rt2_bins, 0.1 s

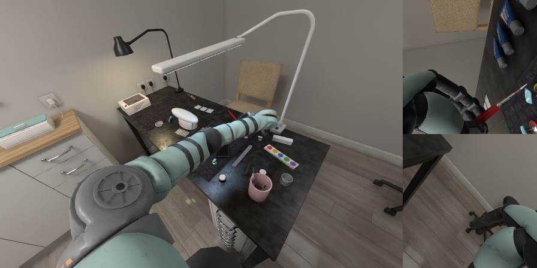R 447 -231 137, 0 0 -100, 100 0 0, 81, tips 13 -10 103, 18 89 104, 3 90 105. L 678 388 110, -26 73 -64, -91 -41 -10, 5, tips 13 -29 105, 21 -45 106, 6 -48 106. Base. Head 46 35. Camera 144 63 587, 46 59 -66, 71 -69 -12

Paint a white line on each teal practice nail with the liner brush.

0 128 128 128 128 128 128 0 128 128 128 128 128 128 128 128 128 128 138 128 128 128 128 255 128 128 128 128 128 128 128 128 128 128 128 128 128 128
